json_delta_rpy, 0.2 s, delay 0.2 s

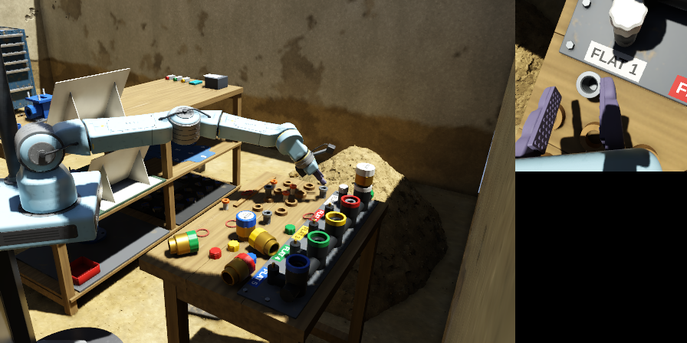R 899 -27 73, 64 -15 -76, -22 -97 0, 41. Base. Camera 341 -1201 674, 25 88 -41, 97 -26 3

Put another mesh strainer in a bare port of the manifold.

{"arm": {"position": {"x": -0.1, "y": 0.8, "z": -0.6}, "rotation": {"roll": -0.2, "pitch": -0.2, "yaw": -0.2}}}
